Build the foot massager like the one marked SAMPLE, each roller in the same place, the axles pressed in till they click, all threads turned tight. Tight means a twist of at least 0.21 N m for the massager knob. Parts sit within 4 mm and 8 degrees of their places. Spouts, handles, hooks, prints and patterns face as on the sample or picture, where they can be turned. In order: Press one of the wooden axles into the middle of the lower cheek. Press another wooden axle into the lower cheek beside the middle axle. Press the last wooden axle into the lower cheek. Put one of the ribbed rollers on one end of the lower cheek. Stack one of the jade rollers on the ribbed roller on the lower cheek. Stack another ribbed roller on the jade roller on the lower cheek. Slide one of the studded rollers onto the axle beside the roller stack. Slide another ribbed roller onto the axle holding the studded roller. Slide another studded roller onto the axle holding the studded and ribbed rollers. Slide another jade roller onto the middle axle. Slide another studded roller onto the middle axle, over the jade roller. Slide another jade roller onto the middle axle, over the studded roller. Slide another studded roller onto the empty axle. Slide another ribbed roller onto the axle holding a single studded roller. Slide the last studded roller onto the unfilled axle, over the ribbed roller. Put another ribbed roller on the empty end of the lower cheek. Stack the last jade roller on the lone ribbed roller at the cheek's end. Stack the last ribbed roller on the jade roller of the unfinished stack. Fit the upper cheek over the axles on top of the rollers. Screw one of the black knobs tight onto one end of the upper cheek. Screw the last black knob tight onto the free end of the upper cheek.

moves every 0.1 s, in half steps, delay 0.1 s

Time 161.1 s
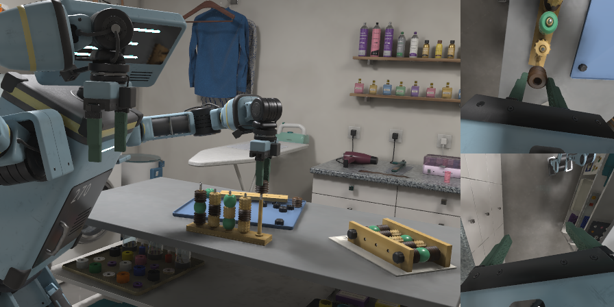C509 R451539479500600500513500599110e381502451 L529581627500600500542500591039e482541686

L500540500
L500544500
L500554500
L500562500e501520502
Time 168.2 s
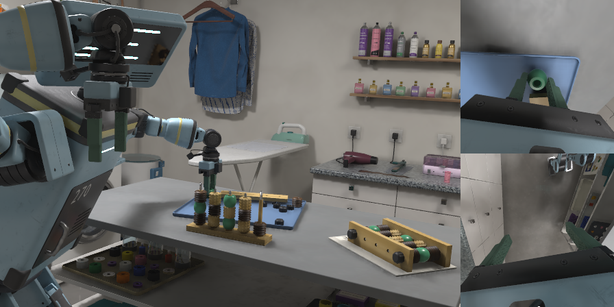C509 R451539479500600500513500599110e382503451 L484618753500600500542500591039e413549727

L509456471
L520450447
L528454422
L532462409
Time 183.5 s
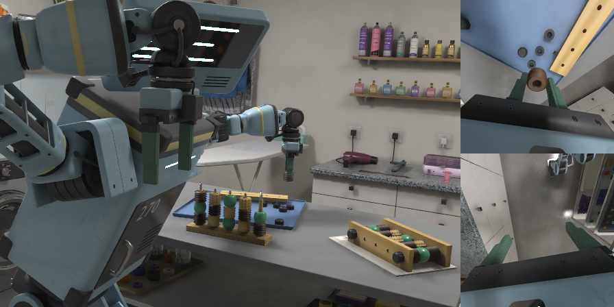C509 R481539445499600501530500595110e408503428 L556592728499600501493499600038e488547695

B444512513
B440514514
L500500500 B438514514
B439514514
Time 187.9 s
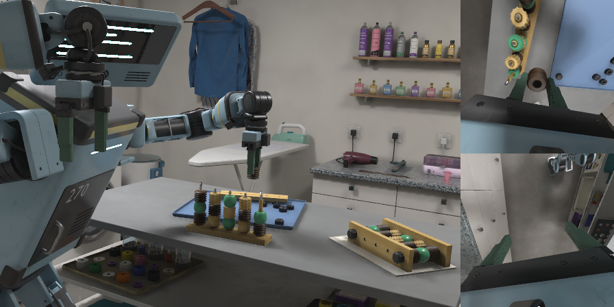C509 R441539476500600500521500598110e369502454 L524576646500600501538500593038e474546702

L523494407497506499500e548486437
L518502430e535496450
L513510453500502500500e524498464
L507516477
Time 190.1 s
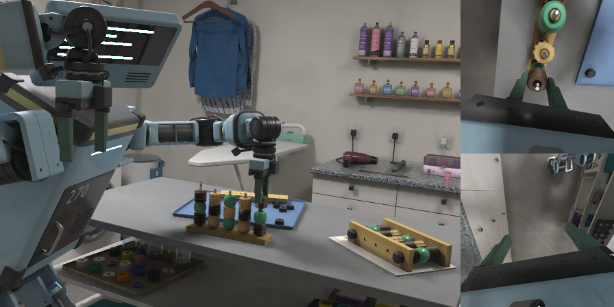C509 R441539476500600500521500598110e369503454 L529594627500600500542500591038e485551689

hold
hold
hold
L500500500500500500532
hold
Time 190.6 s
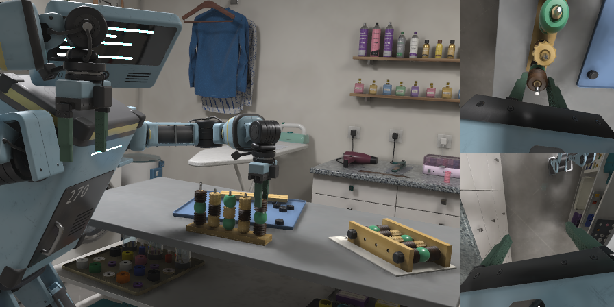C509 R441539476500600500521500598110e369503454 L529596627500600500542500591038e485552689

hold
hold
hold
hold
L500490500
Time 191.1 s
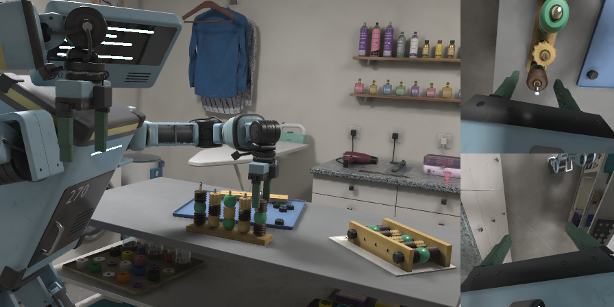C509 R441539476500600500521500598110e369503454 L529596627500600500542500591070e485552689

L501472502
L501450508e496474506
L500434519
L499440540500498500500
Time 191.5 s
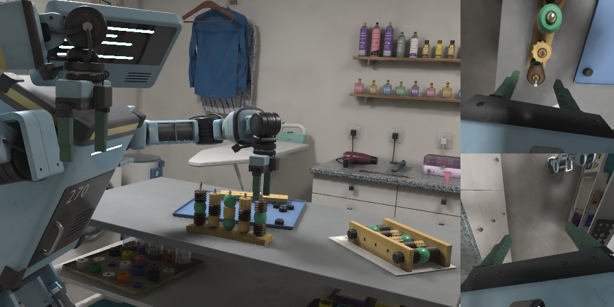C509 R441539476500600500521500598110e369503454 L529588629500600500542500591070e485549689

L498468562500496500500
L501490582500494500500
L501504599500494500500
L501508608500492500500
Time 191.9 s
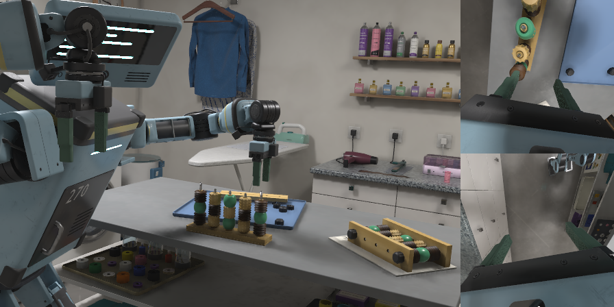C509 R441539476500600500521500598110e369503454 L529582643500600500539500592070e480546696

L500510610500492500500e445500555
L500512608500492500500
L500512610500490500500
L502512609500490500500
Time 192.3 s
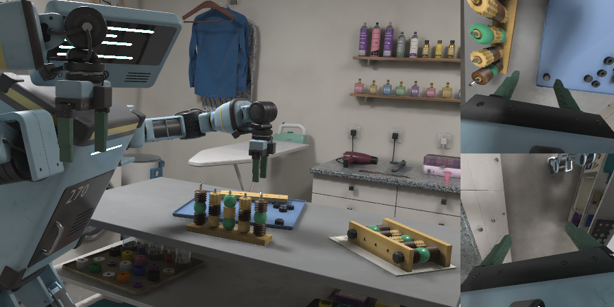C509 R441539476500600500521500598110e369503454 L529585667500600500533500594070e468547708

L500512610502490499500
L500512608502492499500
L500512610500492500500
L500512610500490500500
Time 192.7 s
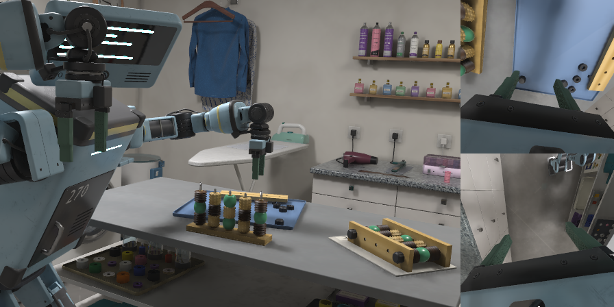C509 R441539476500600500521500598110e369503454 L528587690500600500527500596070e459548715

L500512610502490499500
L501510608502492499500
L500512610500492500500
L500512610500490500500e497494503
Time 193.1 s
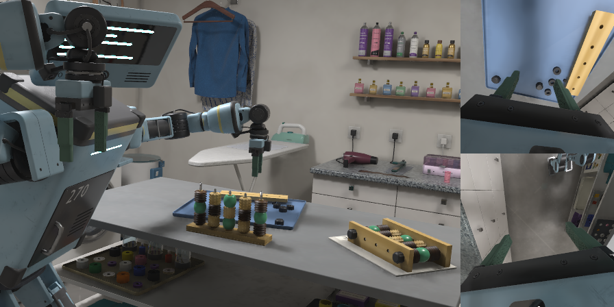C509 R441539476500600500521500598110e369503454 L528590714500600500520500598070e453549718

L500512610502490499500e504492499
L501512606502492499500
L501514601502494499500
L502514586
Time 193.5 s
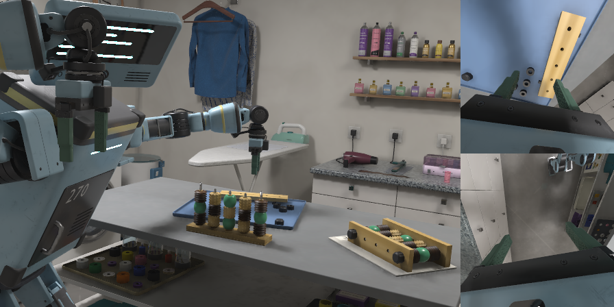C509 R441539476500600500521500598110e369502454 L528592737499600499514501599070e454548717

L503518563
L502518537
L503516514
L501514502
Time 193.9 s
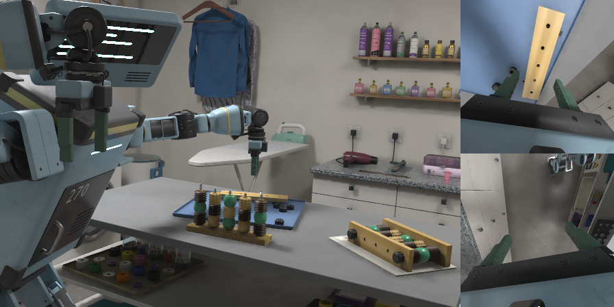C509 R441539476500600500521500598110e369503454 L528596749500600500513500599070e460549714

L502510499
L502506499
hold
hold
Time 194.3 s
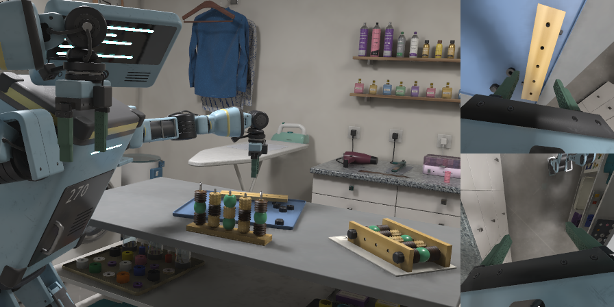C509 R441539476500600500521500598110e369502454 L528598749500600500513500599070e460549714

hold
L500514500
L500532500
L501554502
L501570502
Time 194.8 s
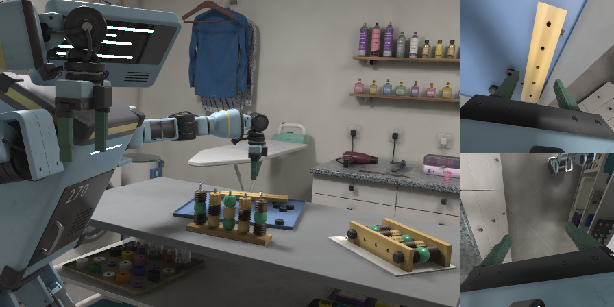C509 R441539476500600500521500598110e369502454 L528601749500600500513500599070e460550714

L500572500
L500562500
L500544500
L502530499
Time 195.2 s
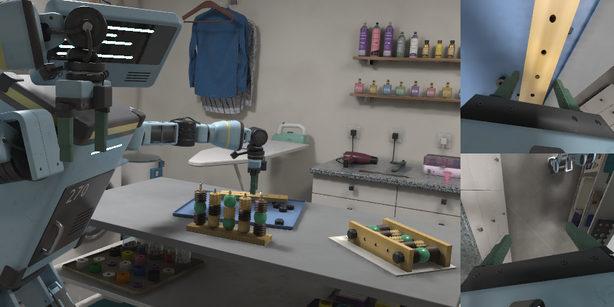C509 R441539476500600500521500598110e369502454 L528615749500600500513500599070e460555713

L502514499
L500504500
hold
hold
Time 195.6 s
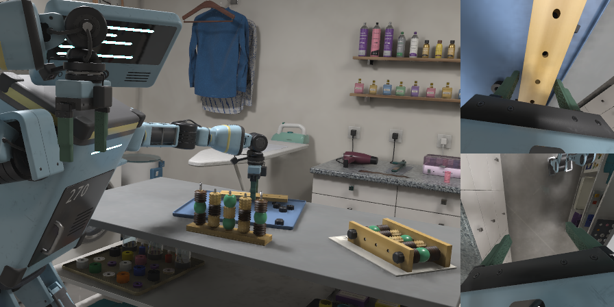C509 R441539476500600500521500598110e369502454 L528619749500600500513500599070e461557713

L500500500500500500475
hold
hold
hold
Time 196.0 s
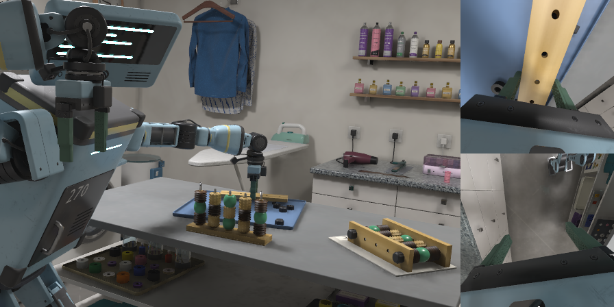C509 R441539476500600500521500598110e369502454 L528619749500600500513500599061e461557713

L500496500
L499482498
L499466492
L495450468
L490442440500502500500
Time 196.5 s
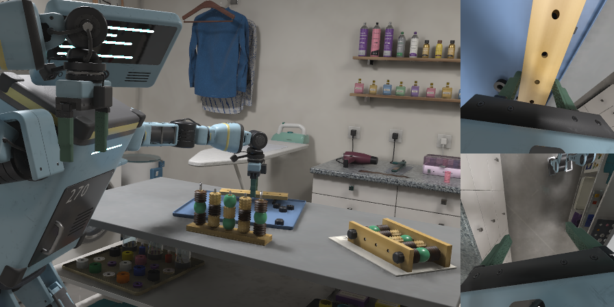C509 R441539476500600500521500598110e369502454 L528616749500600500513500599061e460555714

L484444417500506500500
L481454403498508501500
L481458397498510501500
L480460395498510501500
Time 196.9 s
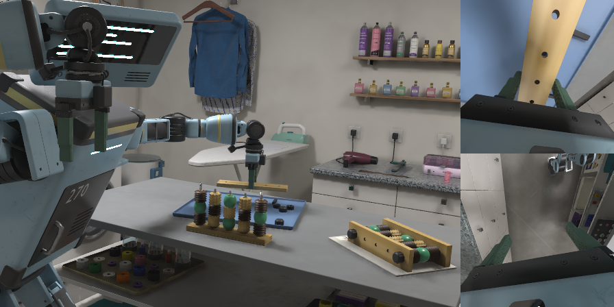C509 R441539476500600500521500598110e369502454 L525605733500600501517499599061e449552720

L480460393498510501500
L480460393498512501500
L480462395498512501500
L482462394498510501500e514494497
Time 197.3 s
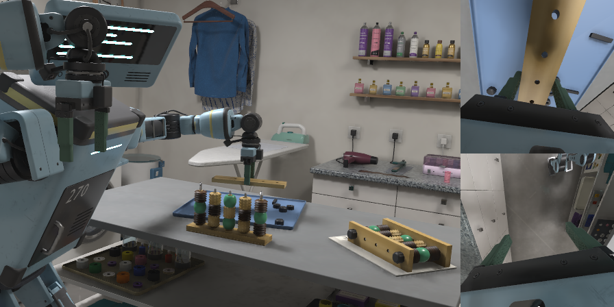C509 R441539476500600500521500598110e369502454 L521596710500600501524499597061e446550721

L482460394499510503500e521492493
L482460392499512503500e530494488
L482462392500512500500e535496484
L480462393500510500500e541496479
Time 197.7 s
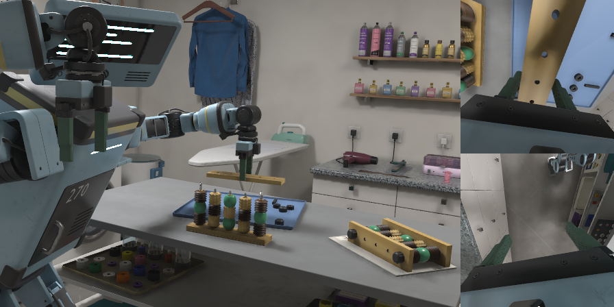C509 R441539476499600500521500598110e369502454 L517588688500600500532500595061e449549720

L480462395498510501500e546490475
L480466395498510501500
L482470398500510500500
L482476405
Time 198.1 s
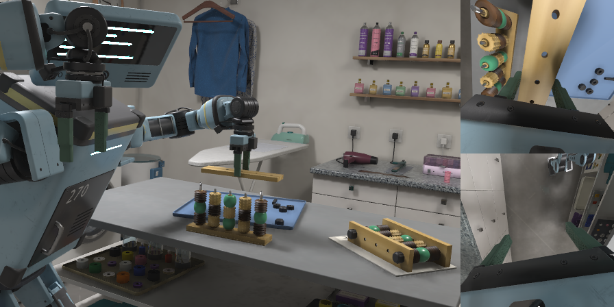C509 R441539476499600500521500598110e369503454 L513581665500600500539500592061e459547714

L487488426
L492500452498502501500
L497510478
L500512494
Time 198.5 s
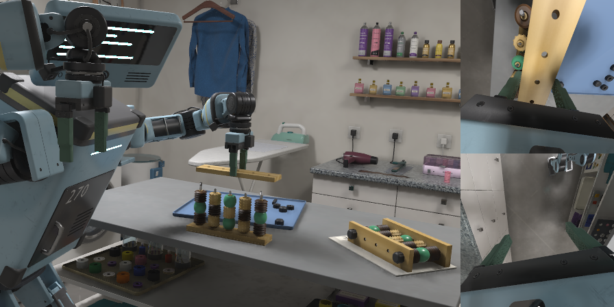C509 R441539476500600500521500598110e369503454 L511578649500600500542500591061e468546708

L500512500
L500508500
L500504500
L500502500
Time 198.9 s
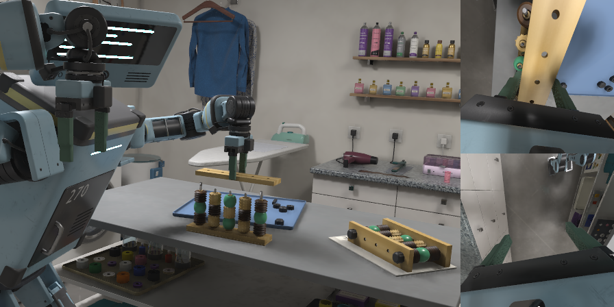C509 R441539476500600500521500598110e369503454 L511580648500600500542500591061e468547708

hold
hold
hold
L494500489
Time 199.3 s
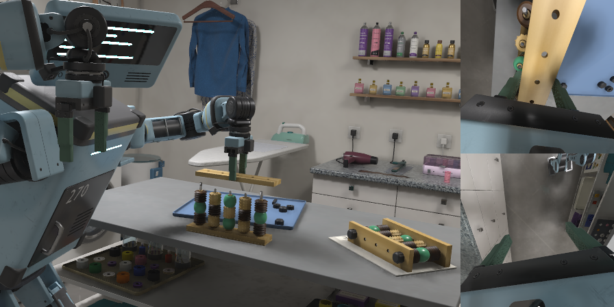C509 R441539476500600500521500598110e369503454 L511581648500600500542500591061e468547708

L487500475
L481502462
L477504457
L482508466e516496484
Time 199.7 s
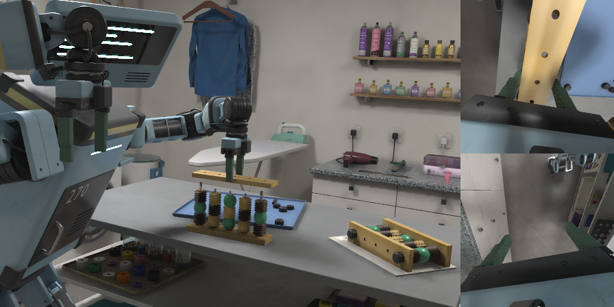C509 R441539476500600500521500598110e369503454 L508581642500600500542500591061e470547706

L491510480e506494494
L497506491e503498497
hold
L498500501
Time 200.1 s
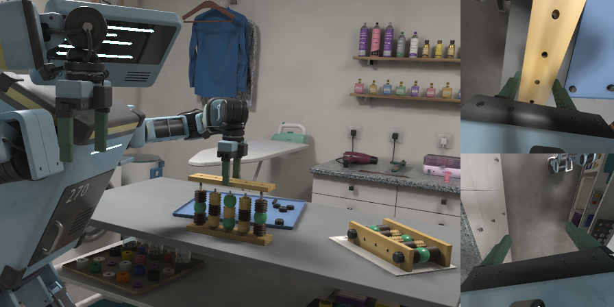C509 R441539476499600500521500598110e369502454 L506583638500600500542500591061e472547704

hold
hold
L500504500
L500508500
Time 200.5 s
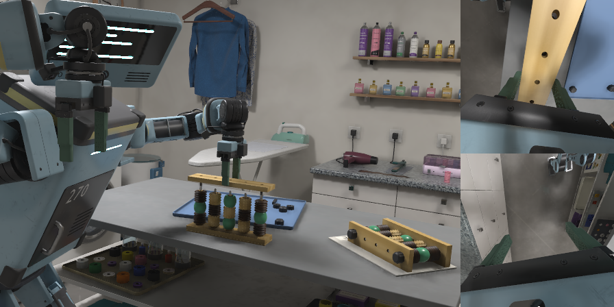C509 R441539476500600500521500598110e369503454 L506583638500600500542500591061e472547705

L500510500
L500510500500498500500
L500510500
L500510500
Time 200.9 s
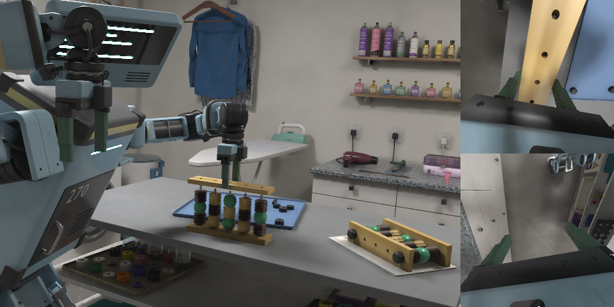C509 R441539476500600500521500598110e369503454 L506585638500600500541500591061e472548705

L500510500
L500510500
L500510500
L500510500
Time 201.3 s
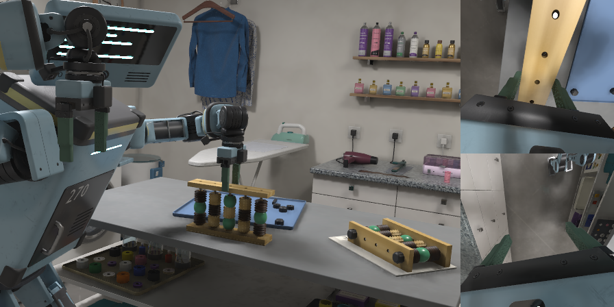C509 R441539476500600500521500598110e369503454 L506588638500600500541500591061e471549705

L500510500
L500510500
L500510500
L501508502
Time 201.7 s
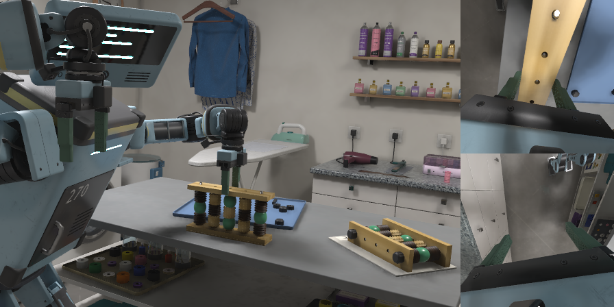C509 R441539476500600500521500598110e369503454 L506590638500600500541500591061e471550705

L501506502
L500502500
L500502500
hold
L500500500
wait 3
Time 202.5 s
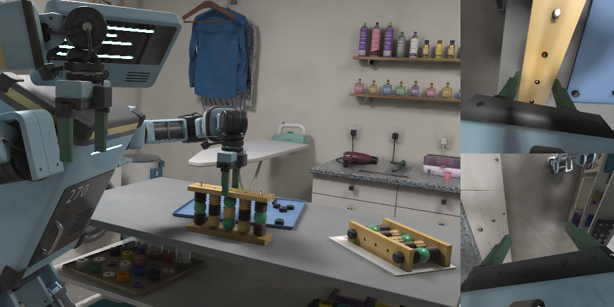C509 R441539476500600500521500598110e369503454 L506591638500600500541500591061e471550705

L500500500500500500510
L500500500500500500509
hold
hold
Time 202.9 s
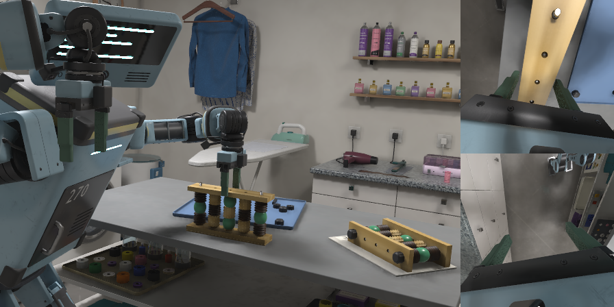C509 R441539476500600500521500598110e369503454 L506591638500600500541500591070e471550705

hold
L501488502
L503470503
L511454509
L523444517
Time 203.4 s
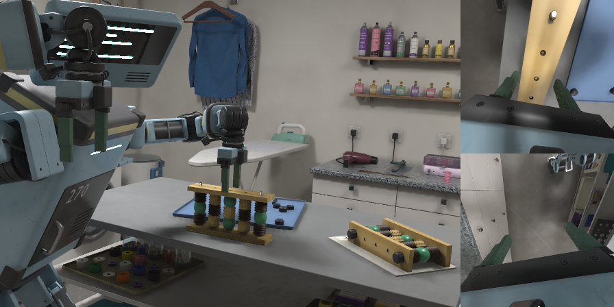C509 R441539476500600500521500598110e369503454 L506587639500600500541500591070e471549705

L540460530501496502500
L552486541501490502500
L553508543500478500500
L547516539500470500500
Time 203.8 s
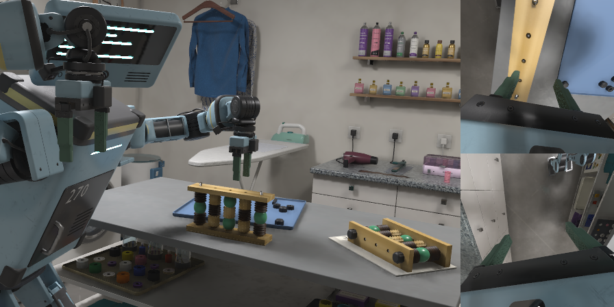C509 R441539476500600500521500598110e369503454 L515580646499600500536500593070e472547705

L544522535502466499500
L543526532502464499500
L541530532499464498500
L538532531499464498500
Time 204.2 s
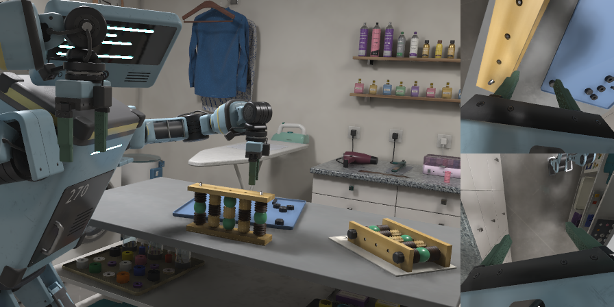C509 R441539476500600500521500598110e369503454 L524585653499600500511500599070e472549705

L538536531500464500500e500504500
L537538527500466500500
L537536527502466499500
L535538528502466499500
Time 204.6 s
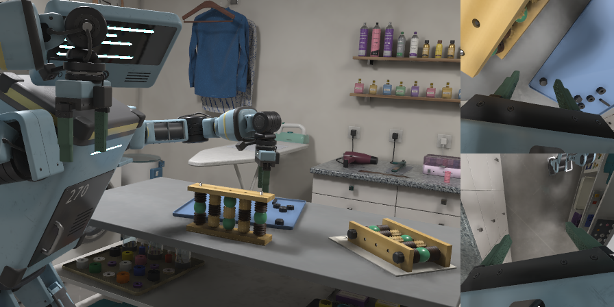C509 R441539476500600500521500598110e369503454 L532593660500600500485500599070e472550705

L535538528500464500500
L535538528500464500500
L538540529499468498500
L538546529499470498500
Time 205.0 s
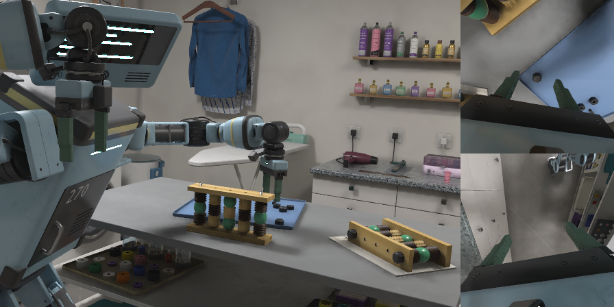C509 R441539476500600500521500598110e369503454 L541602667500600500457500590070e474554703

L533544527500480500500
L524538519
L514528510
L506520504
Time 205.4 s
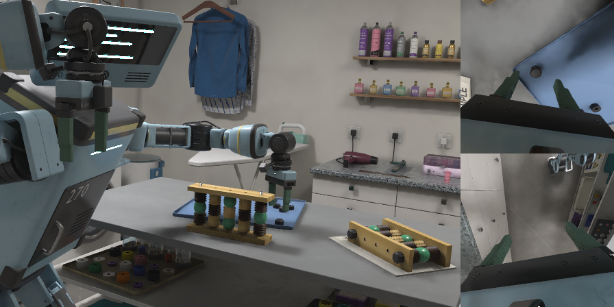C509 R441539476500600500521500598110e369503454 L546610671499600500450500586070e476556701

L500514500
L499510498
L500504500
hold
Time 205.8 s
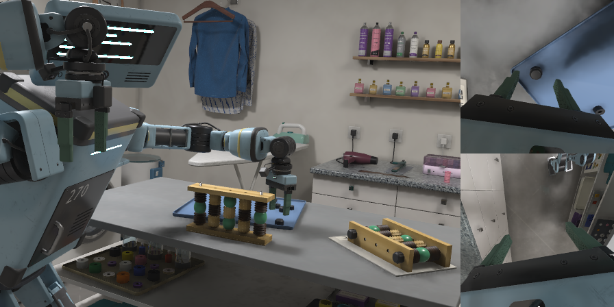C509 R441539476500600500521500598110e369503454 L547613671500600500450500586070e476558700

hold
L500500500500500500472
hold
hold
hold
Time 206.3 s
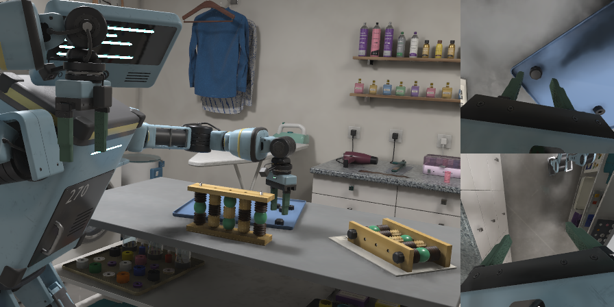C509 R441539476500600500521500598110e369503454 L547613671500600500450500586047e476558700

hold
hold
L500504500
L501514497
L503524497
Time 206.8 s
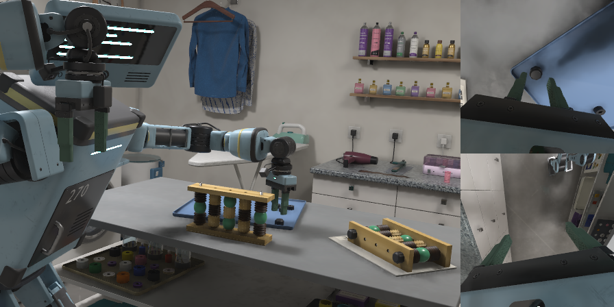C509 R441539476500600500521500598110e369503454 L547613671500600500450500586042e476558700

L503534497e501502497
L502536499e501504497
L500528500
L500518500
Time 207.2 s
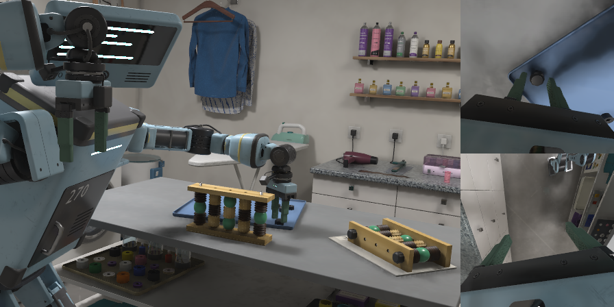C509 R441539476500600500521500598110e369503454 L547620671500600500450500586042e476559699

L500508500
L500502500
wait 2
L500500500500500500473
hold
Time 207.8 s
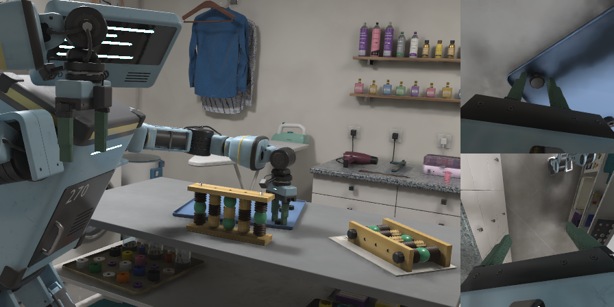C509 R441539476500600500521500598110e369503454 L547622671500600500450500586042e476560699

hold
hold
L500494500
L498478501
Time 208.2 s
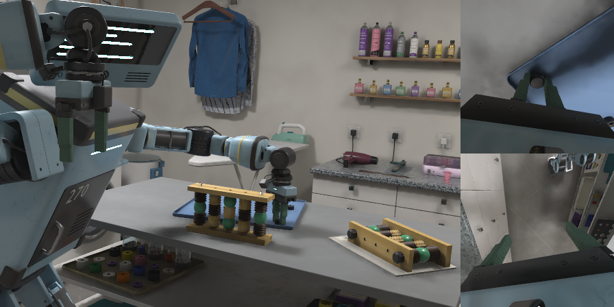C509 R441539476500600500521500598110e369503454 L547622671500600500450500586029e476560699

L489460498500498500500
L469442490
L447432482500494500500
L429430478500484500500
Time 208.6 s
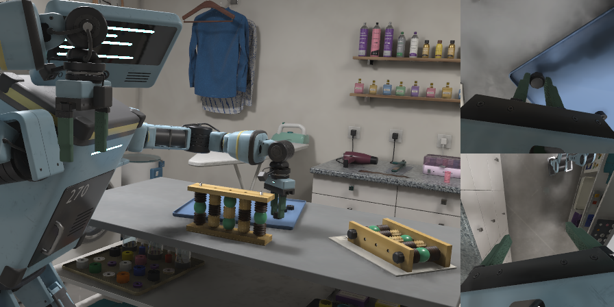C509 R441539476500600500521500598110e369503454 L544614670500600500449500586029e474557702

L417434474501478502500
L414436471501474502500
L411438470499474503500
L411438470499474503500
